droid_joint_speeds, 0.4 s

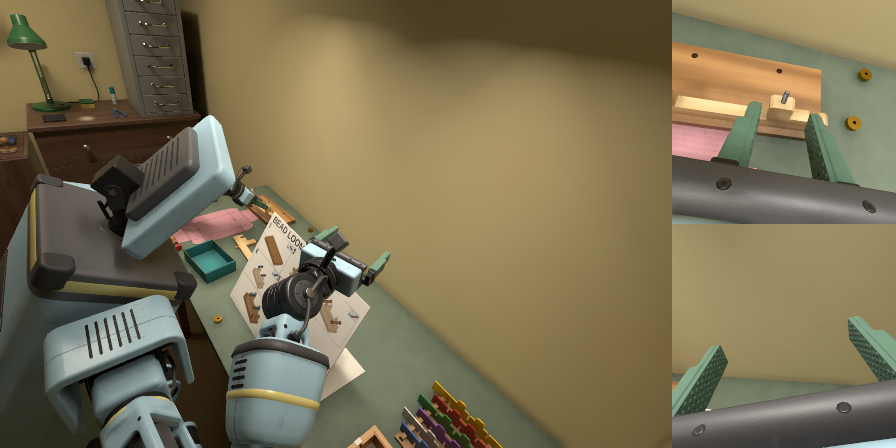R joints 34 95 34 133 65 -38 -130, 505 -313 383, 94 35 -7, 35 -94 -3, 110. L joints 102 67 -63 117 -133 68 54, 612 347 102, 75 2 -66, 3 -100 0, 40. Torso joints 298. Base. Camera 124 -678 770, 55 63 -55, 80 -59 11

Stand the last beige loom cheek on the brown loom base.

[0.00, 0.00, 0.00, 0.00, -0.01, 0.00, 0.00, 0.00, 0.42, -0.44, -0.05, -0.21, 0.68, 0.87, -0.10, 0.54, 0.002, 0.000, 0.000, 0.000]
